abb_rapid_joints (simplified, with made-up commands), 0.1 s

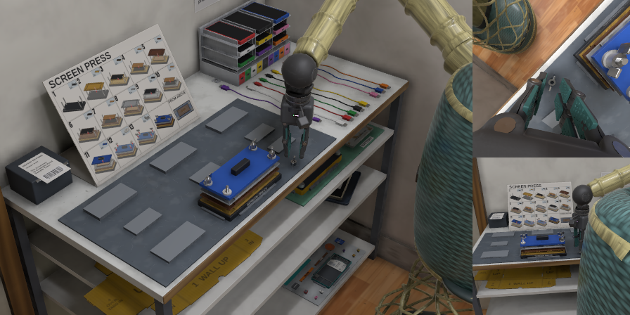R joints 120 37 64 130 -74 -71 -19, 531 -57 63, 0 0 -100, 97 24 0, 26. Torso joints 492. Base. Camera 80 1346 1107, 33 -74 -59, -91 -40 0
MoveAbsJ [120.3,36.8,64.4,129.5,-74.5,-70.5,-19.1], v10, fine, tool0;
g_MoveTo 25.6;
Set_torso [491.7];
Set_base [0.0,0.0,0.0];

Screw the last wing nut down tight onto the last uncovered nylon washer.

MoveAbsJ [120.0,36.6,63.9,129.4,-75.1,-70.0,-18.9], v20, fine, tool0;
